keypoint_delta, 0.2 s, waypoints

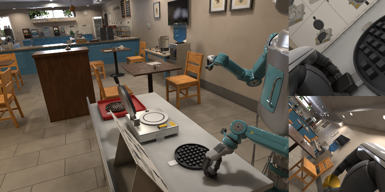R 455 346 1431, 7 78 62, -8 -61 78, 13, tips 16 27 124, 16 65 126, 7 45 63. L 250 631 691, -12 99 -5, 91 13 39, 27, tips 15 -24 124, 20 -66 125, 4 -67 125. Base. Camera 652, -2 35 93, 100 6 0

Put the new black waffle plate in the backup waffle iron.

R500500500499492510501508490t501516495i501484494m500500500 L516500512487498494519502497t505481495i500512496m500507498
